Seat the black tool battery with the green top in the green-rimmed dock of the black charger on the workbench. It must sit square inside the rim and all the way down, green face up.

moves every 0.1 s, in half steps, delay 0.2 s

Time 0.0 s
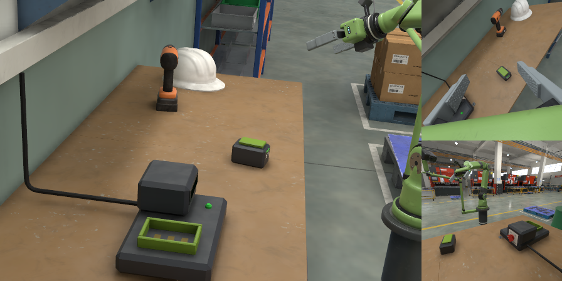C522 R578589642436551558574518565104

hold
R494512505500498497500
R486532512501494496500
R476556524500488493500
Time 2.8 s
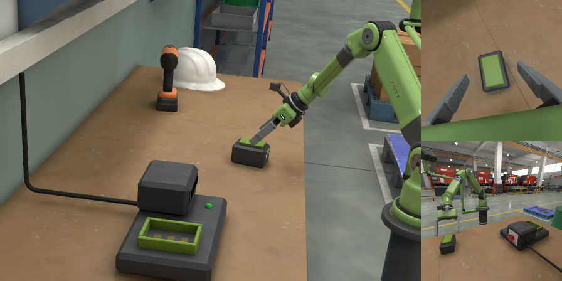C522 R546666673438576521533500595104

R485532504
R484536506
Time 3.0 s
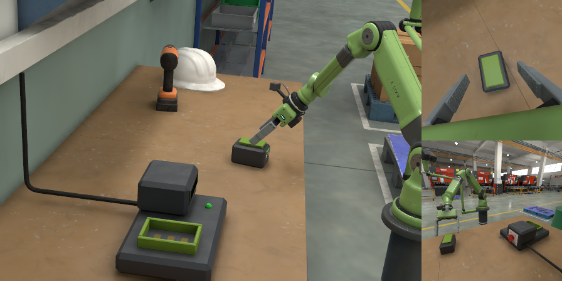C522 R545667673438576521533500594104

R487532505
R490522503
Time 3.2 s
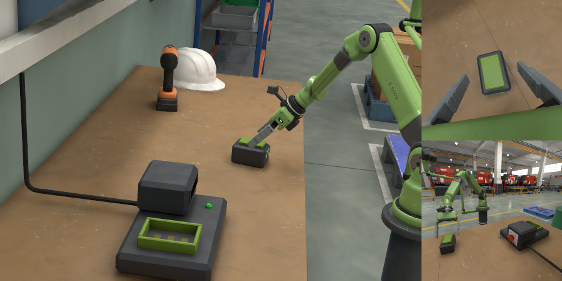C522 R543670674438576521533500595104

R494512501
hold
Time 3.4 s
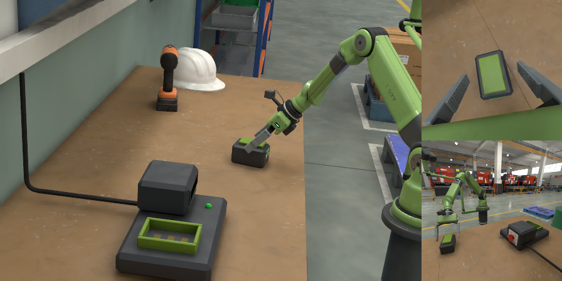C522 R542673674438576521533500595104

hold
R500502500500500500460
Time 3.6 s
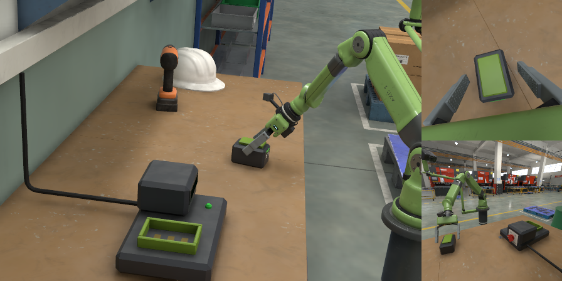C522 R542674674438576521533500594104

R495514504500500500460
R489524505500500500460
R490520503500500500460
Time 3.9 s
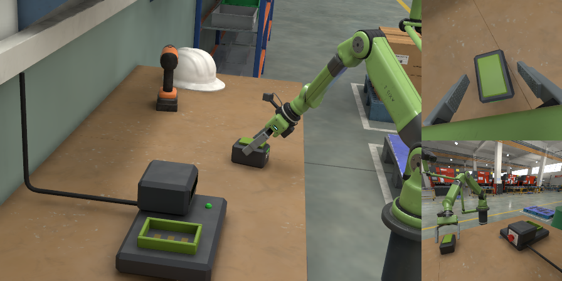C522 R542675674438576521533500594104

R496506502500500500460
R500500500500500500460
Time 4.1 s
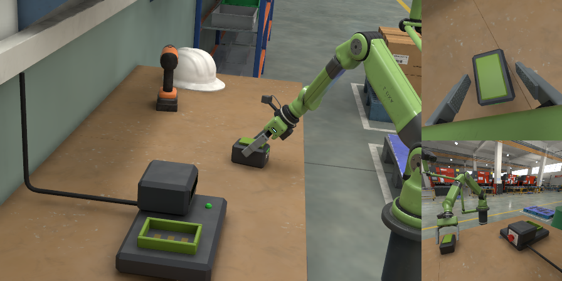C522 R540677675438576521533500594084

R500500500500500500490
R500500500500500500490
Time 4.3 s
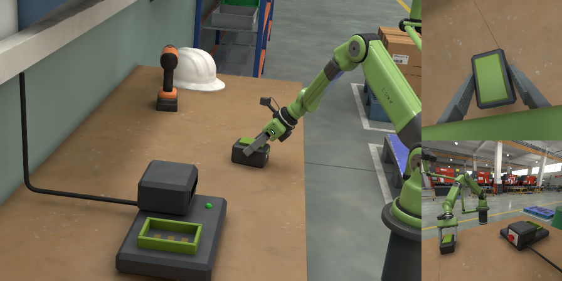C522 R540678675438576521533500595067

R500498500502500501490
R501492498
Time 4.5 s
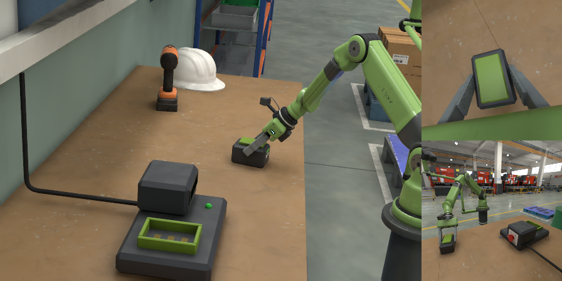C522 R540678675438576521533500595067

R500482497
R498464496505500503500
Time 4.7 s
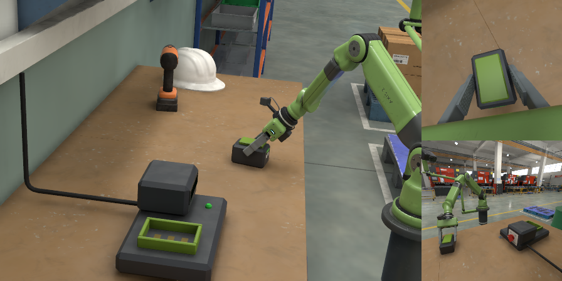C522 R540678675438576521533500595067

R497450493
R499442487505498503500
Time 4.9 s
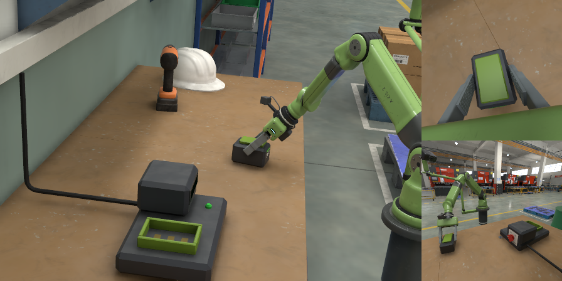C522 R540675674438575522533499595067

R500446483505498503500
R499460484
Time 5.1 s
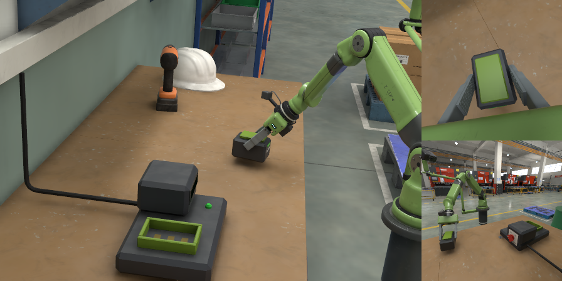C522 R540669673437574523532498595067

R498472489503500502500
R500484493
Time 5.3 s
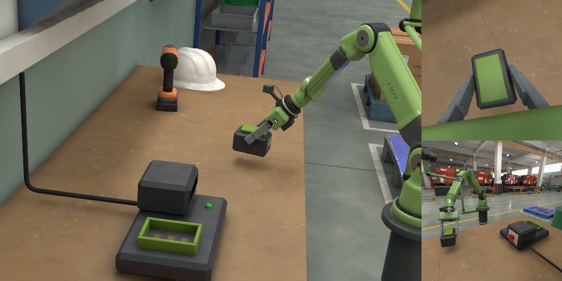C522 R540665671436573524532497595067

hold
hold
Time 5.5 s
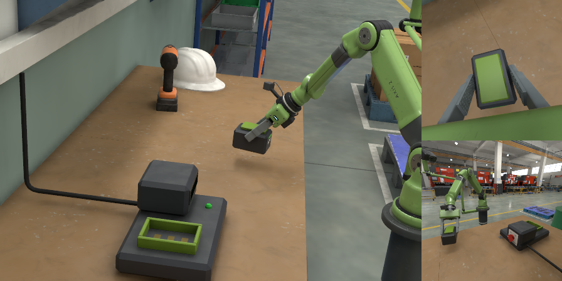C522 R540663670436573525532496595067

hold
R493484483500498500500
R484468460502498501500
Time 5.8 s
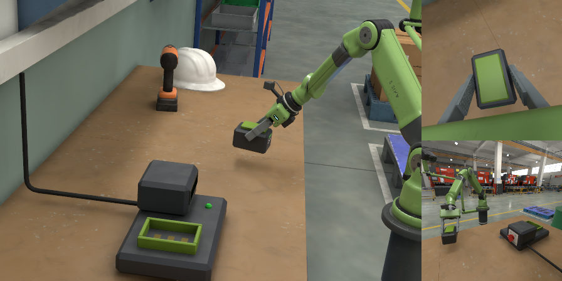C522 R540663670436573525532496595067

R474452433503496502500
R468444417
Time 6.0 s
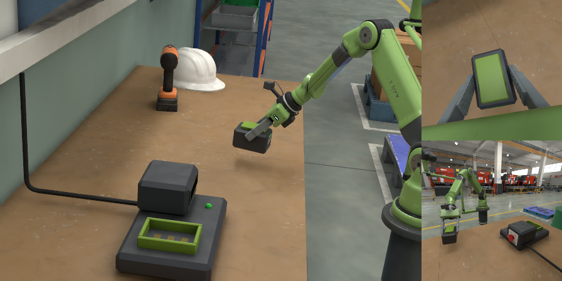C522 R539662668436573524531496595067

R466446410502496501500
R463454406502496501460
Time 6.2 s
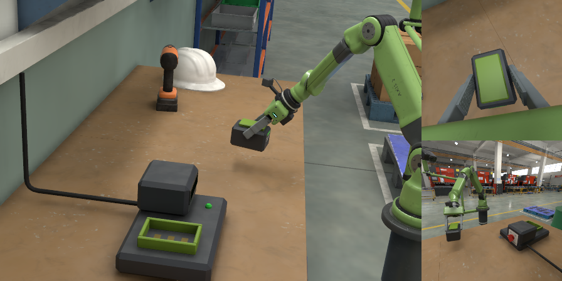C522 R536656661435572525530495595065

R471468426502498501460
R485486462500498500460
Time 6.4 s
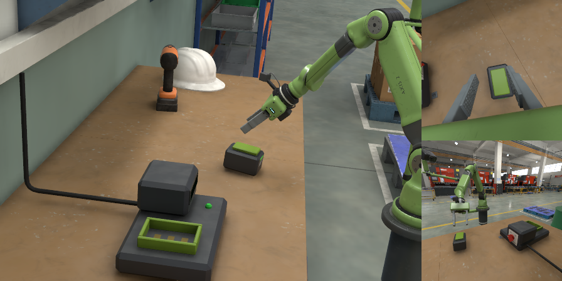C522 R532651651434571524529494595058

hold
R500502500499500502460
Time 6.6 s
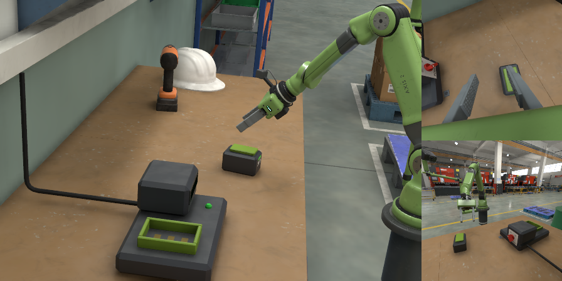C522 R530647644434571525529494595052

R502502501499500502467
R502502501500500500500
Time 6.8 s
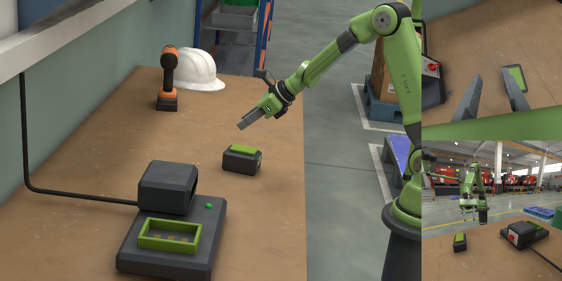C522 R529648644434571524528494596026

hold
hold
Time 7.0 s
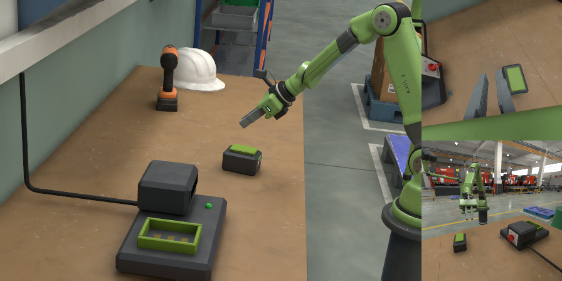C522 R530648644434571524529494596007

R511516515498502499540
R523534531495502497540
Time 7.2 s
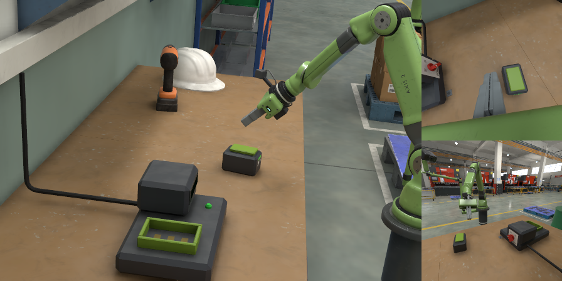C522 R530648644434571524529494596000

R535552547492504494540
R541558553492504494540
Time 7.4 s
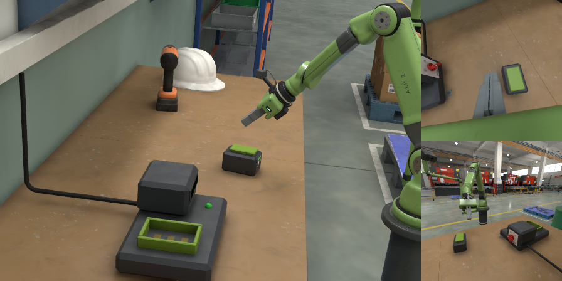C522 R531650646435572524529495595001

R534556549493504495540
R522550538493502495540
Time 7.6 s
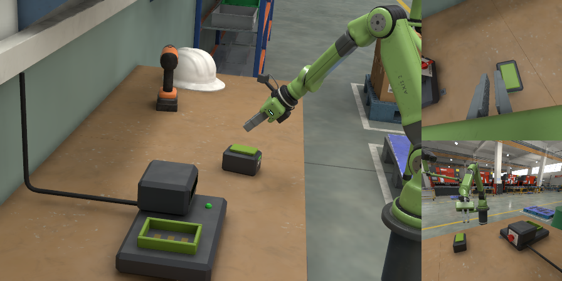C522 R535656651436574523530497595025

R511536522495502497540
R502522511498502499540
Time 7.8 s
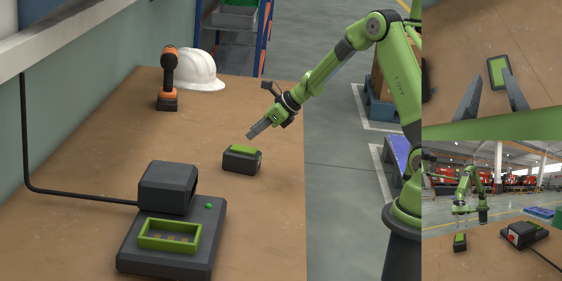C522 R538661656438575521531499595054

R498508503500502500528
hold
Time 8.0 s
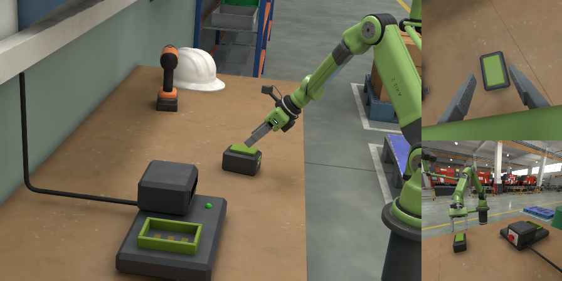C522 R539665658439576520532500595083

R500500500
hold
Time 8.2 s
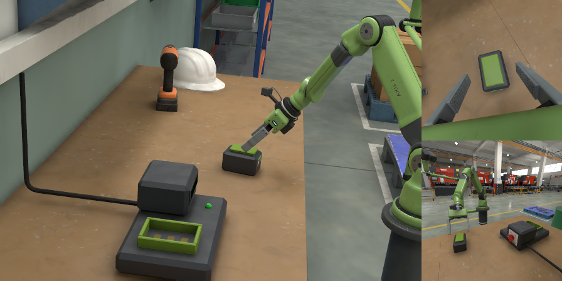C522 R539665658439576521532500595104

R498502499
R494514501
R488528504
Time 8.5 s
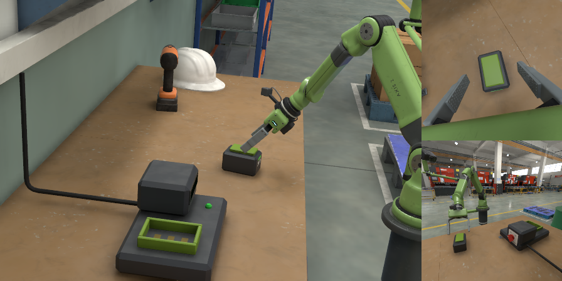C522 R539666658439576521532500595104

R485534507
R484536506
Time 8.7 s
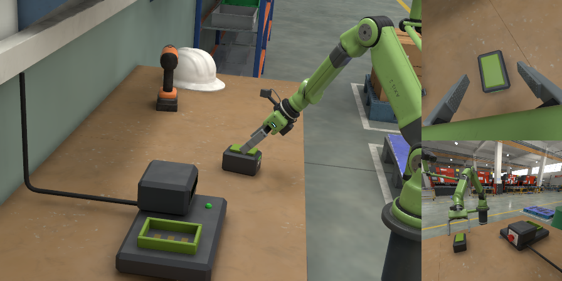C522 R538667658439576521532500595104

R487528505
R490520503
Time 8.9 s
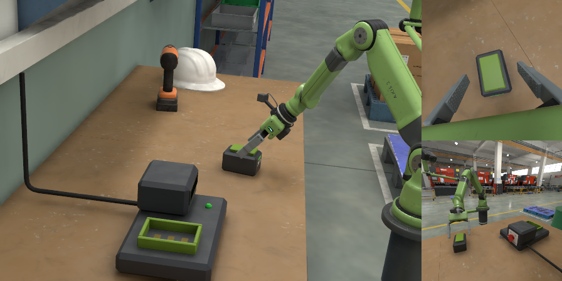C522 R536672659439576521532500595104

R496510502
hold
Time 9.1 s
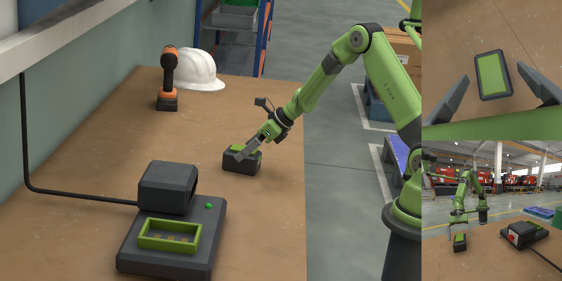C522 R535674659439576521532500595104

hold
R494512501500500500460
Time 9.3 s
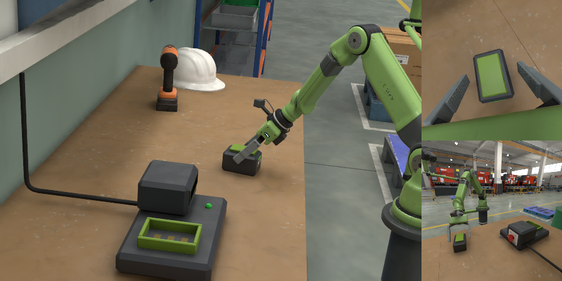C522 R535675660439576521532500595104

R489524505500500500460
R490520503500500500460
hold
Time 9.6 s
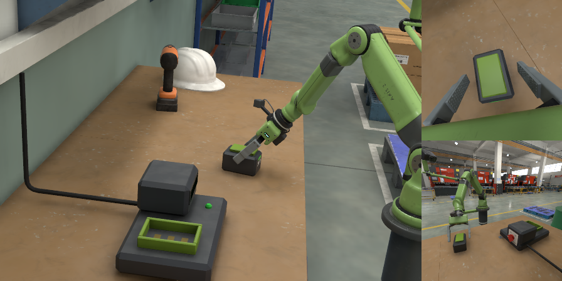C522 R534676660439576521532500595104

R500500500500500500460
R502500501500500500460
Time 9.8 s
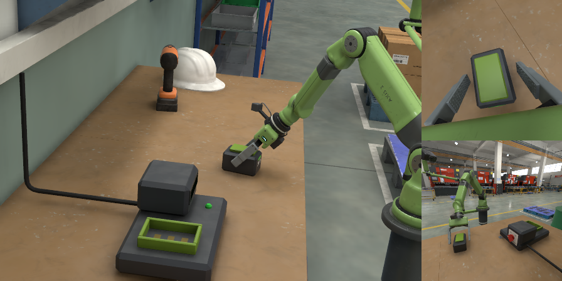C522 R533678660439576521532500595088

R502500501500500500460
R500498500500500500490
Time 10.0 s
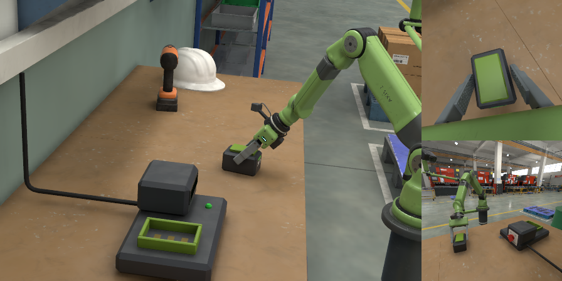C522 R533678660439576521532500595067

R500492500500500500490
R498480499502500501490
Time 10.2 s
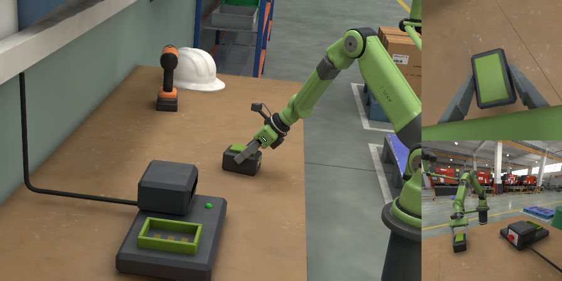C522 R533678660439576521532500595067

R497456498505498503500
R494440491508498506500
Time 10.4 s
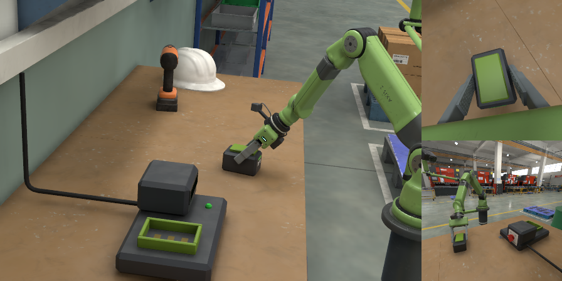C522 R533678660439577521532500595067

R493434485507498507500
R491438479505498506500
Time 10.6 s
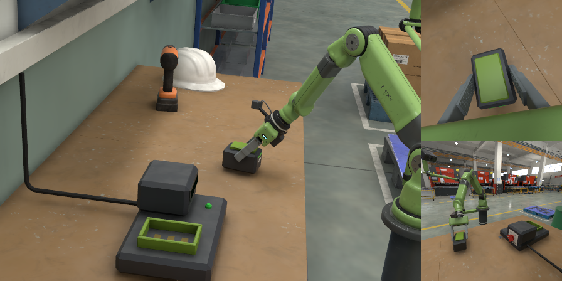C522 R533673660438575522532498595067

R492452480505498503500
R494468484
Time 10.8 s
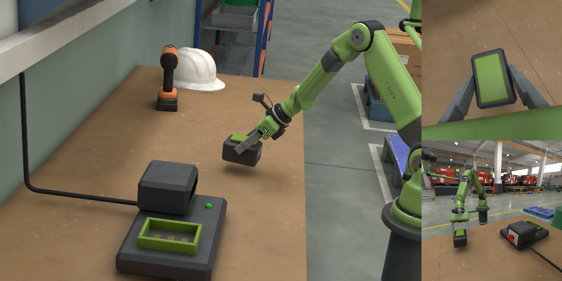C522 R532666658436573523531497595067

hold
R498492499
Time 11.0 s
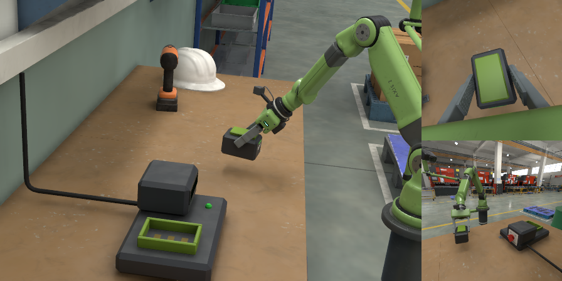C522 R531662655435572524531495595067

hold
hold
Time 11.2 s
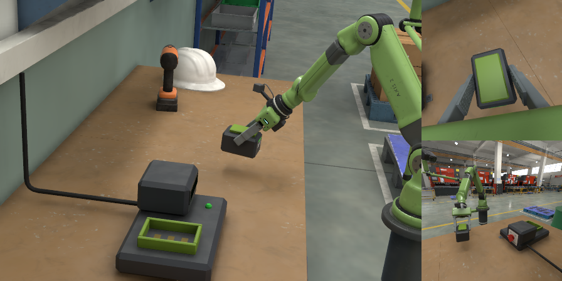C522 R531661655435572524530495595067

R494484481502498501500
R487468459503496502500
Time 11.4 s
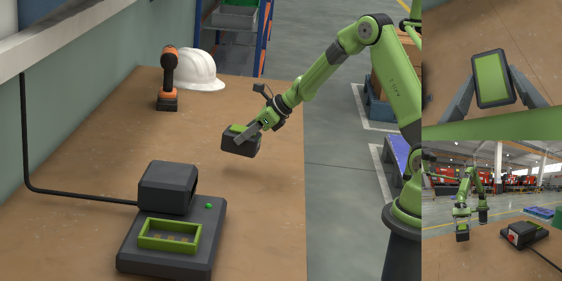C522 R531661655435572524530495595067

R478454438503496502500
R470446420503494502500
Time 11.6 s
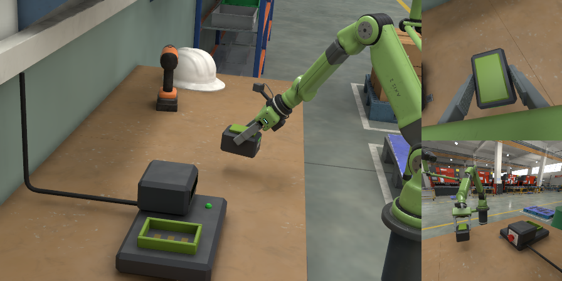C522 R530659652435572524530495595067

R466444413502494504500
R467448411502494504500
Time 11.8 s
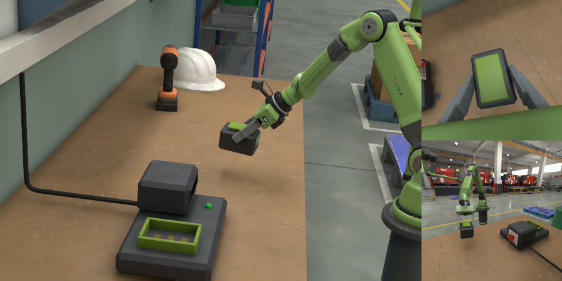C522 R528654645434572524528494596067

R467452408502496504500
R466456405502496504500
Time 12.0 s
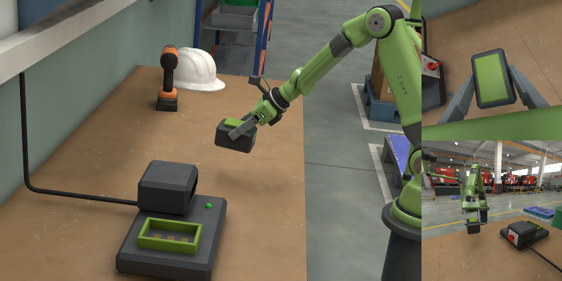C522 R524649636433571523526493596067

R463460403499494504500
R465466404499494504500
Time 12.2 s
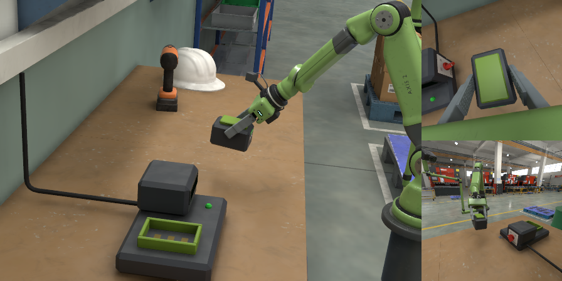C522 R521644626432570523525493596067

R466470403
R464474401498496503500
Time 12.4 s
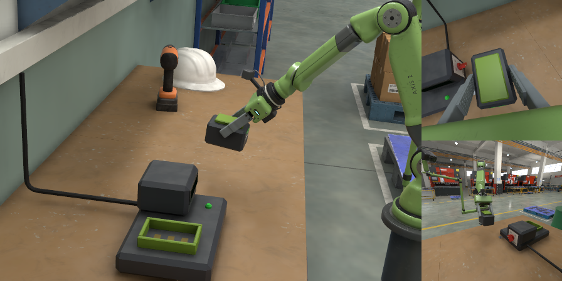C522 R517641616431569522523493597067

R462478400496494502500
R464482399496494502500
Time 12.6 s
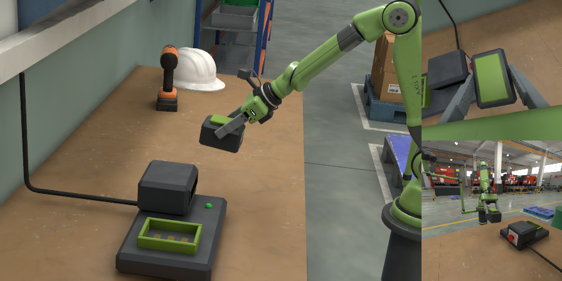C522 R514638606430569521523493597067

R464486399496496502500
R464488399496496502500
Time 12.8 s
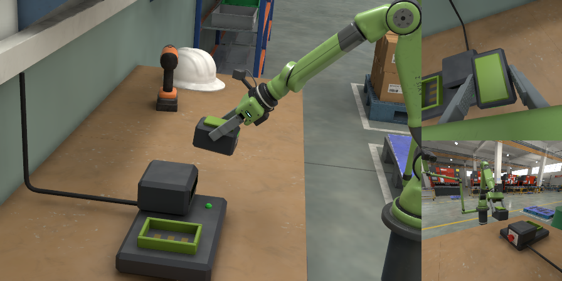C522 R510636595430569519521495598067

R462494398496496502500
R464498399494494501500
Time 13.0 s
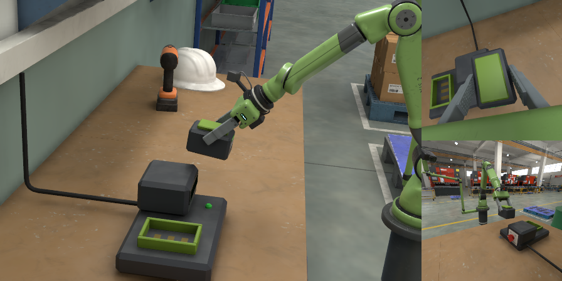C522 R506635585429569517520496598067

R465502397
R464504399496496499500
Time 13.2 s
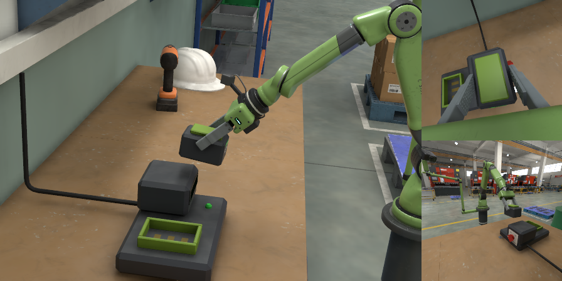C522 R502635574429569515518497598067

R465510397496496499500
R465516400494494498500
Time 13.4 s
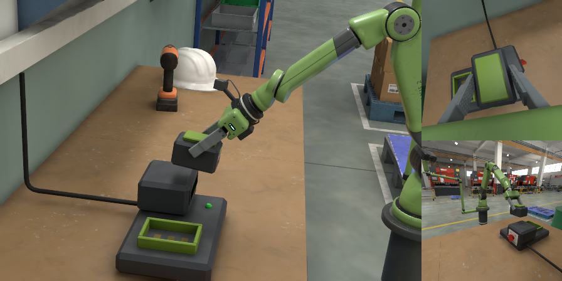C522 R499636563429569513517499599067

R466526403497494498500
R469540412498494496500
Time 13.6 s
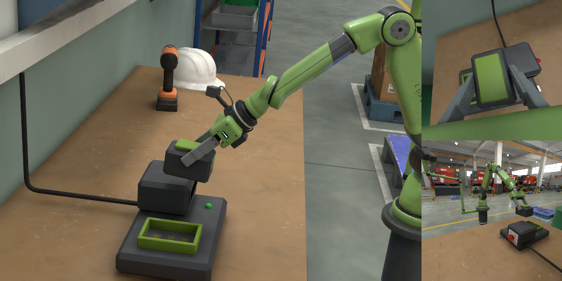C522 R495637553430570511516500599067

R478552433499496494500
R487556459500498493500
